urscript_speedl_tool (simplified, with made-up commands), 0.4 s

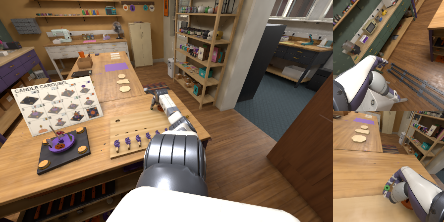R -113 588 833, -41 91 6, 11 -2 99, 5, tips 15 31 124, 16 59 125, 7 43 72, -10 40 63, -21 39 57. L -549 330 -314, 0 100 0, 99 0 -16, 96, tips 15 12 123, 21 -106 124, 4 -106 125, -13 -107 122, -28 -104 102. Base. Head -81 37. Camera 632, 0 61 80, 100 0 0

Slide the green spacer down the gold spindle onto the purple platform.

right: speedl(in_tool([0.016, 0.001, -0.034, 0.00, 0.00, 0.00]), a=5)
right: rq_move(255)
right: set_thumb([0.002, 0.000, -0.001])
right: set_index([0.002, -0.004, -0.001])
right: set_middle([0.000, 0.001, -0.011])
right: set_ring([0.000, 0.000, -0.011])
right: set_little([-0.001, 0.000, -0.006])
left: speedl(in_tool([0.000, 0.000, 0.000, 0.00, 0.00, 0.00]), a=5)
left: rq_move(0)
left: set_thumb([0.000, 0.000, 0.000])
left: set_index([0.000, 0.000, 0.000])
left: set_middle([0.000, 0.000, 0.000])
left: set_ring([0.000, 0.000, 0.000])
left: set_little([0.000, 0.000, 0.000])
set_base([0.000, 0.000, 0.000])
set_head([0.00, 0.00])
